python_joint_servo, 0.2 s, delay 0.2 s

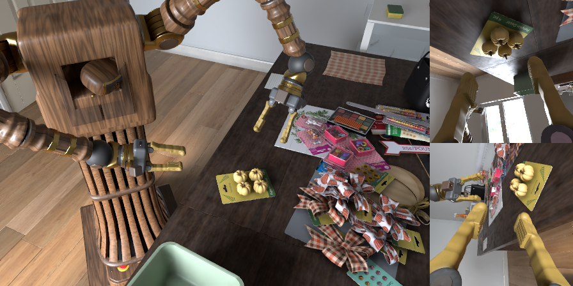R joints 101 5 45 111 -52 39 -121, 382 166 119, 21 95 -22, -3 -22 -98, 40. L joints 145 31 -39 104 51 -56 -145, 392 441 137, 34 -55 -77, 85 53 -1, 70. Torso joints 331. Camera 1084 17 787, -71 26 -65, 35 94 -1
right.servo_j([1.768, 0.081, 0.790, 1.931, -0.906, 0.687, -2.118])
right.gripper.move(0.040)
left.servo_j([2.536, 0.545, -0.675, 1.822, 0.884, -0.983, -2.530])
left.gripper.move(0.070)
torso.move(0.331)

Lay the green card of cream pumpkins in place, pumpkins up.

finish()
